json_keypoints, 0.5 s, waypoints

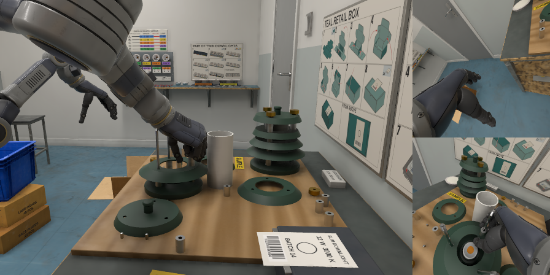R 474 -227 91, 22 34 -91, 85 -53 0, 16, tips 15 26 125, 15 71 126, 6 44 73, -10 40 66, -22 40 57. L 435 273 119, 0 0 -100, -100 0 0, 96, tips 15 12 123, 21 -106 124, 4 -106 125, -13 -107 122, -28 -104 102. Base. Camera 68 -813 321, 60 76 -25, 79 -62 0
{"right": {"points": [448.1, -268.6, 200.9, 458.5, -217.7, 91.2, 489.3, -236.9, 91.2], "thumb": [14.6, 26.3, 124.6], "index": [14.8, 71.3, 126.0], "middle": [6.1, 44.0, 73.5], "ring": [-9.8, 40.3, 65.6], "little": [-21.9, 39.6, 56.9]}, "left": {"points": [435.1, 272.8, 239.1, 376.9, 272.9, 119.2, 492.9, 272.9, 119.0], "thumb": [15.0, 12.0, 123.1], "index": [21.1, -105.7, 124.2], "middle": [4.0, -106.2, 125.3], "ring": [-12.6, -106.9, 121.5], "little": [-28.2, -104.4, 102.2]}, "base": [0.0, 0.0, 0.000]}

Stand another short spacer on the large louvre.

{"right": {"points": [448.3, -268.2, 212.3, 459.1, -217.5, 102.6, 489.2, -236.4, 102.6], "thumb": [15.0, 26.1, 124.5], "index": [14.2, 68.9, 125.9], "middle": [6.1, 43.9, 74.1], "ring": [-9.8, 39.7, 65.5], "little": [-21.4, 39.6, 58.6]}, "left": {"points": [435.2, 273.0, 238.9, 377.1, 273.1, 118.9, 493.1, 273.0, 118.8]}, "base": [0.2, 0.1, 0.000]}
